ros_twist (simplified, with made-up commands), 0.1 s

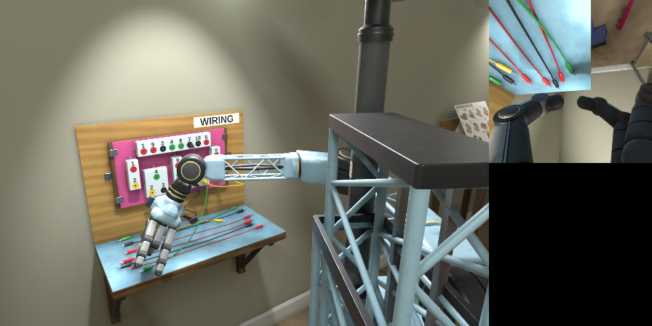R -605 459 820, -53 -17 -83, 30 -95 0, 21, tips 0 -23 158, 30 122 159, 0 21 161, -30 124 157. Base. Camera -314 -413 1342, 1 96 -29, 100 -2 -1

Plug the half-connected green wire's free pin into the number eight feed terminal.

twist: {linear: {x: 0.009, y: 0.010, z: 0.003}, angular: {x: 0.01, y: -0.01, z: 0.56}}
gripper: {position: 0.022}
thumb: {thumb_x: 0.000, thumb_y: 0.000, thumb_z: 0.000}
index: {index_x: 0.000, index_y: 0.000, index_z: 0.000}
middle: {middle_x: 0.000, middle_y: 0.000, middle_z: 0.000}
ring: {ring_x: 0.000, ring_y: 0.000, ring_z: 0.000}
cmd_vel: {linear: {x: 0.000, y: 0.000}, angular: {z: 0.00}}
